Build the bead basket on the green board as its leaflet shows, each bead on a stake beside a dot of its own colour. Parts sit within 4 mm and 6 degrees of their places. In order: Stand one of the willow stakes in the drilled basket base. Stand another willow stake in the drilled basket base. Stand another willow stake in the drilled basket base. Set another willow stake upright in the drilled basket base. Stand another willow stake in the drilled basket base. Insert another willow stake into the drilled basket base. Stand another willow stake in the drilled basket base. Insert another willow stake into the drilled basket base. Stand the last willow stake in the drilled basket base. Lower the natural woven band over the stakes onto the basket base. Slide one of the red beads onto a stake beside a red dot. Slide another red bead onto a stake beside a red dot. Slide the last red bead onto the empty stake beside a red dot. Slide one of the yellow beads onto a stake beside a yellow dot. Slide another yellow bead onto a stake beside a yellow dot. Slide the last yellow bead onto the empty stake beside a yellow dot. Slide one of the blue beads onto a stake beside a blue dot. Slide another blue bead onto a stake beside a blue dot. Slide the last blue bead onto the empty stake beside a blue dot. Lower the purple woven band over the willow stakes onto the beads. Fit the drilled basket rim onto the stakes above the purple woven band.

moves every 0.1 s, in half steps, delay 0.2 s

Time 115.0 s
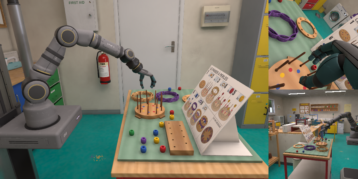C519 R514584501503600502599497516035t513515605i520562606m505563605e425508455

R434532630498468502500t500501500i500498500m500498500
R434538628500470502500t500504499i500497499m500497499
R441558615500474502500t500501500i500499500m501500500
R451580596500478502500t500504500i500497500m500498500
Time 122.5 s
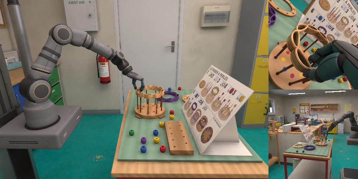C519 R502588495506600500593495462007t513528605i520546605m505549605e416507462

R504502501
R501502504t500512496m500494497
R497500506500502500500
R493500505500504500500
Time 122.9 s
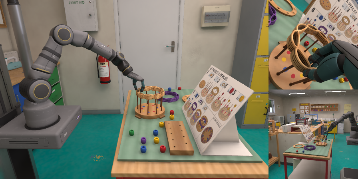C519 R503589495505600501593495462007t513528605i520546605m505549605e416508463

R492500500
R493500495500504500500
R496500491500504500500
R500500490500504500500
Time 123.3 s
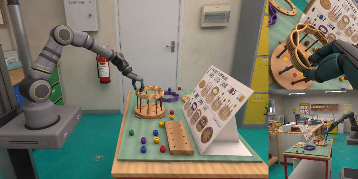C519 R502589496505600501592495461007t513528605i520546605m505549605e416508463

R505500493500504500500
R509502496500504500500
R510500500500504500500
R509502504
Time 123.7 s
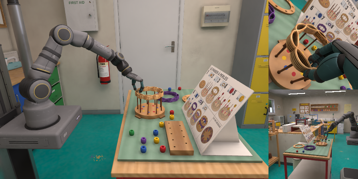C519 R502589495505600500591495459007t513528605i520546605m505549605e416508463

R505500507500504500500
R500500508
R497500506
R496502499
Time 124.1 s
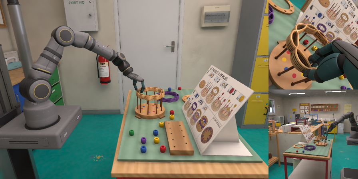C519 R503589496505600500590495457007t513528605i520546605m505549605e417509464

R497502495
hold
hold
hold
